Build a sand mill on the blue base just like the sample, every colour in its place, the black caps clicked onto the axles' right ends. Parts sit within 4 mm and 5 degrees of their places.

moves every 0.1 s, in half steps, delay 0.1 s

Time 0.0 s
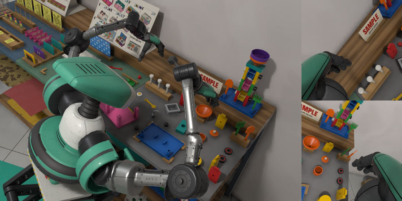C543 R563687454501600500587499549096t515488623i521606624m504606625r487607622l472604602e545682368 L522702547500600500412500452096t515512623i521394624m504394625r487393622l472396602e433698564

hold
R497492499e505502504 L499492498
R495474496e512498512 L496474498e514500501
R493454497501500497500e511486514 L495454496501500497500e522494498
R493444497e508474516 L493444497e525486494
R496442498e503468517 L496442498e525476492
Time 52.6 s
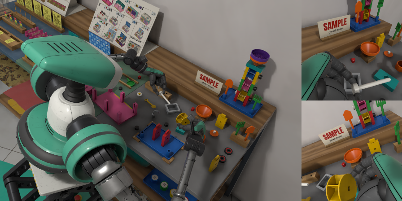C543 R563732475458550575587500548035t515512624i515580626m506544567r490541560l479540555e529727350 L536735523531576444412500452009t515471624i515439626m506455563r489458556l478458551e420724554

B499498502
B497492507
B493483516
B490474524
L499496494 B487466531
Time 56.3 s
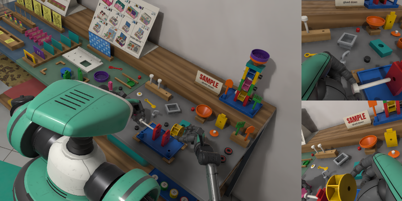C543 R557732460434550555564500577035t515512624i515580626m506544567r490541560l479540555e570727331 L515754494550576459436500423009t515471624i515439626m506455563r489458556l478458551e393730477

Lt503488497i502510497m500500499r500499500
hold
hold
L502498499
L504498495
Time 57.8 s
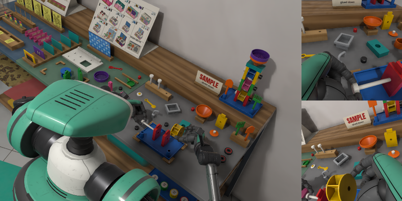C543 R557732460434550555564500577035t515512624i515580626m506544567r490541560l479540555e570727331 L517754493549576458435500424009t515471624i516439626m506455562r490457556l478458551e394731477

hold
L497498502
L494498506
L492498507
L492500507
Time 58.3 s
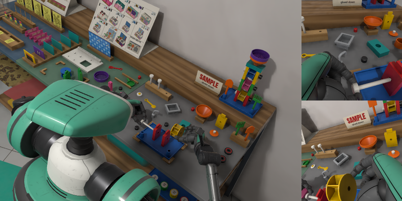C543 R557732460434550555564500577035t515512624i515580626m506544567r490541560l479540555e570727331 L516754493549576458435500424009t515471624i516439626m506455562r490457556l478458551e394731477

L495500503
hold
Lt503489497
hold
hold
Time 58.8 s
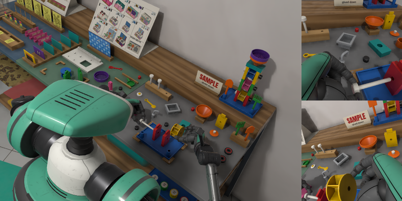C543 R557732460434550555564500577035t515512624i515580626m506544567r490541560l479540555e570727331 L515754494549576458435500424009t516471624i516439626m506455562r490457556l478458551e393730477

L501498497
L504498495501498502500
L506500494
L506500494t500489497
L506500494
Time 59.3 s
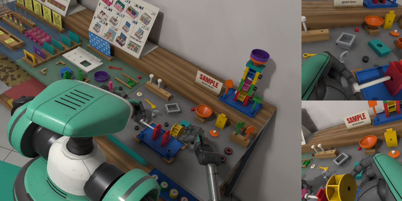C543 R557732460434550555564500577035t515512624i515580626m506544567r490541560l479540555e570727331 L515754493549577459436500423009t517471624i516439626m506455562r490457556l478458551e393731477

L506498494
L506498494
L500500500
hold
hold
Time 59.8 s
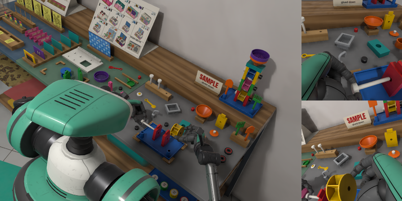C543 R557732460434551555564500577035t515512624i515580626m506544567r490541560l479540555e570727331 L516754493549577459436500423009t515471624i516439626m506455562r490457556l478458551e394731477

hold
hold
hold
L495498503
L493498504
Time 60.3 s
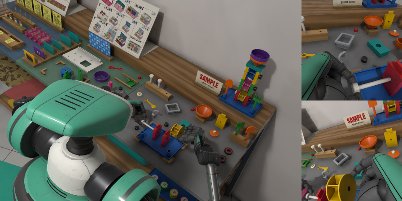C543 R557732460434550555564500577035t515512624i515580626m506544567r490541560l479540555e570727331 L516754493549577459436500423009t516471624i516439626m506455562r490457556l478458551e394731477

L491498505
L491500505
hold
hold
hold
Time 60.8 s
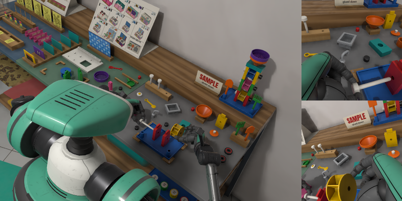C543 R557732460434550555564500577035t515512624i515580626m506544567r490541560l479540555e570727331 L515754494549577459436500423009t516471624i516439626m506455562r490457556l478458551e393730477

L502498499
L503496498500502500500
L505496497
L506498494
L508498493
L506498494
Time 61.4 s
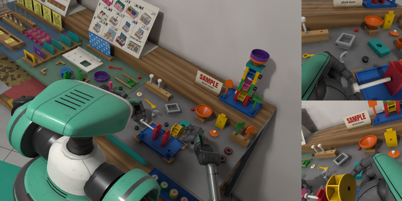C543 R557732460434550555564500577035t515512624i515580626m506544567r490541560l479540555e570727331 L515754493549577459435500424009t516471624i516439626m506455562r490457556l478458551e394731477

L506500494
L506500494
L504500495
hold
hold
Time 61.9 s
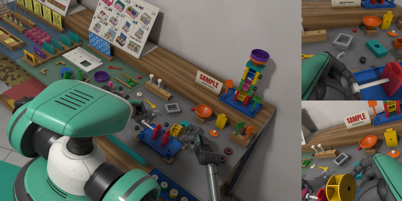C543 R557732460434550555564500577035t515512624i515580626m506544567r490541560l479540555e570727331 L517754492549577459435500424009t516471624i516439626m506455562r490457556l478458551e395732477

hold
R483498515503500505500
R464498529507500508500
R452498541509502511500
R450500542509502511500
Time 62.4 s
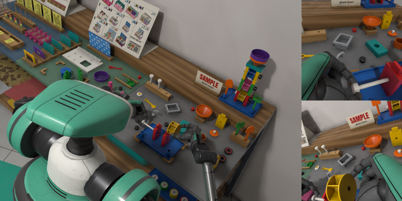C543 R552732464432546556564500577035t515512624i515580626m506544567r490541560l479540555e569730334 L517754492549577459435500424009t516471624i516439626m506455562r490457556l478458551e395732477

R456502536508502509500
R465508528506502506500
R478514518
R489518509
R497514502
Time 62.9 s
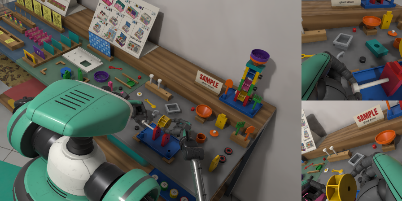C543 R543734472430539559565501576035t515512624i515580626m506544567r490541560l479540555e565739342 L517754492549577459435500424009t516471624i516439626m506455562r490457556l478458551e395732477

hold
hold
hold
R499502498
R499508498
R499514498
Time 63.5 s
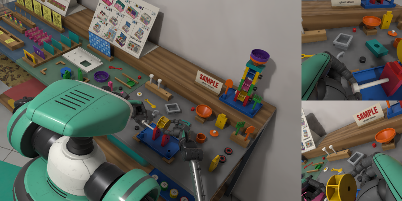C543 R543735472430539560565500576035t515512624i515580626m506544567r490541560l479540555e564739341 L517754492549577459435500424009t516471624i516439626m506455562r490457556l478458551e395732477

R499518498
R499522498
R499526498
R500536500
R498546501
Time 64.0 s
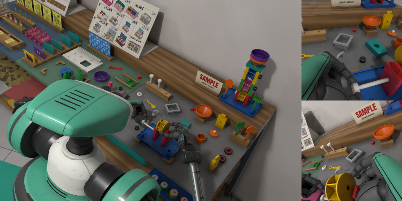C543 R543740471430539560565500576034t516513624i516580626m506544567r490541560l479540555e563740340 L517754492549577459435500424009t516471624i516439626m506455562r490457556l478458551e395732477

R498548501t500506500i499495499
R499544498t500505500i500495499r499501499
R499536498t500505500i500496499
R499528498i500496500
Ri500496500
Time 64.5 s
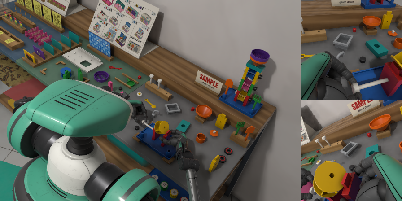C543 R543751472430539560565500576024t516520624i516573625m506544567r490542560l479540555e561742339 L517754492549577459435500424009t516471624i516439626m506455562r490457556l478458551e395732477

Rt499503500i500495500
Ri500495499
Rt499502500i500497500
R500500500t500500499i500499500
Rt500499500i500501500
Rt500498500i500502500
Rt500498500i500502500
Rt500497500i500503500
Rt500493500i500507500m500500502r500499502l500500501
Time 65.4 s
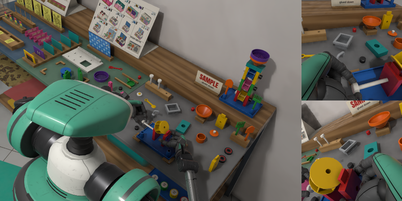C543 R543753472430539560565501576025t516519624i515575626m506544567r490542560l479540555e561743339 L517754492549577459435500424009t516471624i516439626m506455562r490457556l478458551e395732477

Rt500488501i500512500m500499504r500498503l500500502
Rt500489500i500511499m500499505r500499504l500500503
Ri500506500m500500504r500500504
Rt500497500r500500502l500500502
Rr500500502
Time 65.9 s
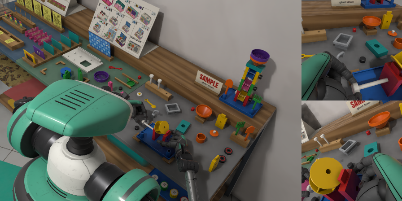C543 R543753472430539560565500576044t516506624i515588625m506543573r490540564l478540557e561743339 L517754492549577459435500424009t516471624i516439626m506455562r490457556l478458551e395732477

Rt499500500m500500501
Rl501499501
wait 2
R509486492
R517474485
R520464483495500491500
R515460486487498482500
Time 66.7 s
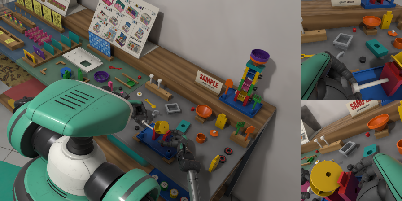C543 R544751470430539560565500576046t515505624i515588626m506544574r490540566l479539559e562741338 L517754492549577459435500424009t516471624i516439626m506455562r490457556l478458551e395732477

R506450494475498471500
R498444501464498459500
R494442506459500452500
R494444506458500450500
R493448504459498452500
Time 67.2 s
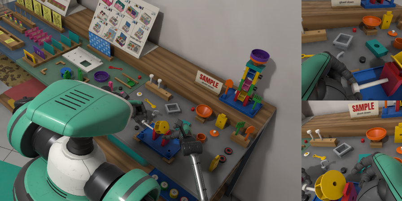C543 R546740469445570546565500576046t515505624i515588626m506544574r490540566l479539559e569734346 L517754492549577459435500424009t516471624i516439626m506455562r490457556l478458551e395732477

R493454504464498456500
R495470503476498472500
hold
hold
R502500499500500500500
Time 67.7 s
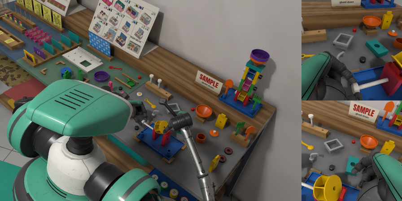C543 R546732469469591526564500577046t515505624i515588626m506544574r490540566l479539559e573726364 L517754492549577459435500424009t516471624i516439626m506455562r490457556l478458551e395732477

R500502500
R491510505
R486520511
R483524515
R482522513
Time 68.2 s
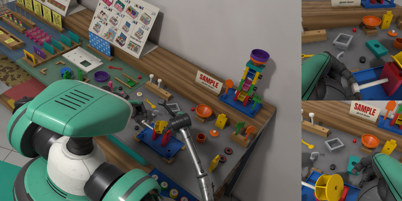C543 R545734470469592526564500577046t515505624i515588626m506544574r490540566l479539559e572727365 L517754492549577459435500424009t516471624i516439626m506455562r490457556l478458551e395732477

R486518511
R487514510
R489510509
R489510509
hold
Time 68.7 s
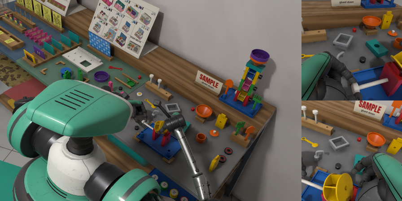C543 R541738473469592526564500577046t515505624i515588626m506544574r490540566l479539559e570729368 L517754492549577459435500424009t516471624i516439626m506455562r490457556l478458551e395732477

hold
hold
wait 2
Rt500505500i500497500
R497500499
Ri500497500
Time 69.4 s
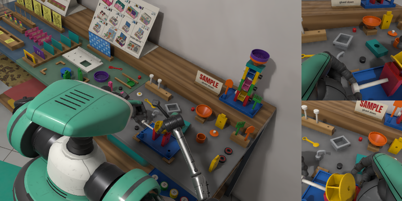C543 R540739473469591526564500577042t515508624i515587626m506544574r490540566l479539559e570729368 L517754492549577459435500424009t516471624i516439626m506455562r490457556l478458551e395732477

Rt500504500i500497500
R500498500t500504500i500497500
Rt500504500i500496500
Rt500499500
Rt500502500m500500499r500500499
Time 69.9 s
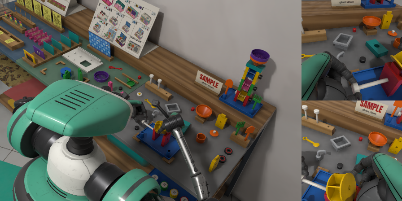C543 R540739473469591526564500577036t515512624i515583626m506544574r490540566l479539559e569729368 L517754492549577459435500424009t516471624i516439626m506455562r490457556l478458551e395732477

Rt500504500i500497500m500500497r500500497l500500498
Rt501506500i500497500
Ri500496500m500500497r500500497l501500497
Rm500500497r500500497
Rt500505499m500500497l500501498
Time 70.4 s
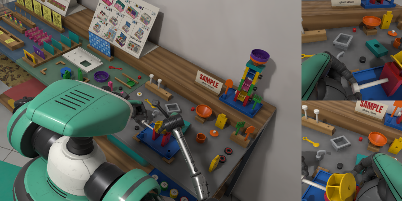C543 R540739473469591526564500577035t515513625i515582626m506544570r490540563l479539557e569729368 L517754492549577459435500424009t516471624i516439626m506455562r490457556l478458551e395732477

Rr500501498
Rl500501499
R500496500
R500492500
R498488501e505488504
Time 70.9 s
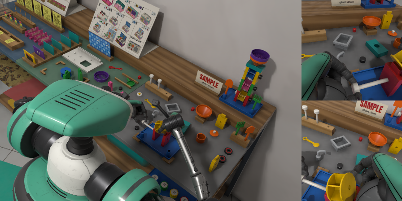C543 R540739474469591526564500577035t515514624i515583626m506544568r490541560l478540555e569729368 L517754492549577459435500424009t516471624i516439626m506455562r490457556l478458551e395732477

R498486501e506488506
R500486500502500503500
R501488497507500508500
R502492496514500515500
R506496494518500522500
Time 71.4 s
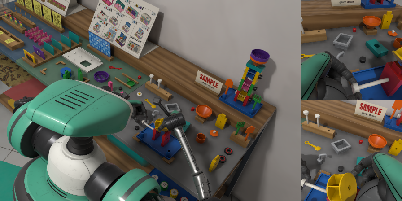C543 R540736474466589529564499577035t515514624i515583626m506544568r490541560l478541555e570728368 L517754492549577459435500424009t516471624i516439626m506455562r490457556l478458551e395732477

R508500493520500525500
R509500492523500526500
R508502493524500528500t499504500i501495499m500500499r500501499
R508502493524500528500
R506502494524500528500
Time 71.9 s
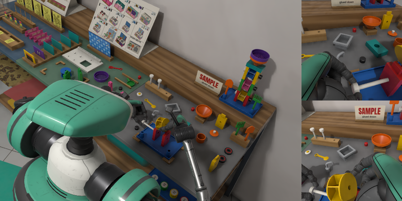C543 R541735473447572544564500577035t515513624i515582625m506544567r490541560l478541555e569733356 L517754492549577459435500424009t516471624i516439626m506455562r490457556l478458551e395732477

R506502494524498528500
R506504494520500525500
R506506494517500520500
R505506497511500514500
hold
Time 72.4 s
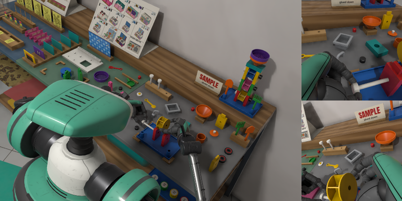C543 R542735472434551555563500577035t514513624i516582625m506544567r490542560l478541555e566738345 L517754492549577459435500424009t516471624i516439626m506455562r490457556l478458551e395732477

hold
hold
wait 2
Rt502505500i500496500
R497498499
hold
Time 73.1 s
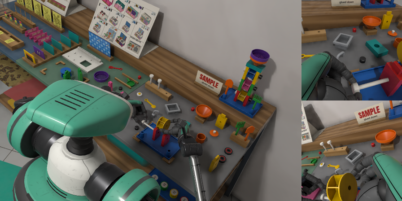C543 R542735472433549555563500577035t514513624i516582625m506544567r490542560l478541555e565738344 L517754492549577459435500424009t516471624i516439626m506455562r490457556l478458551e395732477

hold
hold
R500504500505500504500
R500508500507500508500
R502510499508500509500t499504500
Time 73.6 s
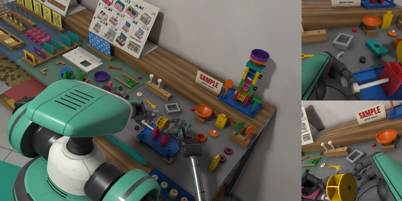C543 R542736472432547556563500577035t516513624i515582625m506544567r490542560l478541555e565739344 L517754492549577459435500424009t516471624i516439626m506455562r490457556l478458551e395732477

R502508499509500511500
R502510499509500511500
R502510499508500509500
R500506500506500506500
hold
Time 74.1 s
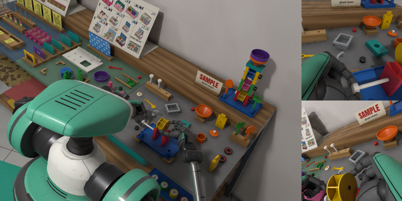C543 R542738472428537559563500577035t515513624i515582625m506544567r490542560l478541555e563740341 L517754492549577459435500424009t516471624i516439626m506455562r490457556l478458551e395732477

hold
hold
R499502498
R499504498
R500506500
R500506500
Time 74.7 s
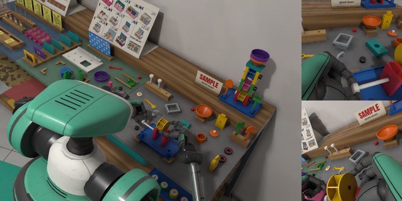C543 R542738472428536559563499577035t515513624i515582625m506544567r490542560l478541555e563741341 L517754492549577459435500424009t516471624i516439626m506455562r490457556l478458551e395732477

R500506500
hold
hold
hold
R501510497
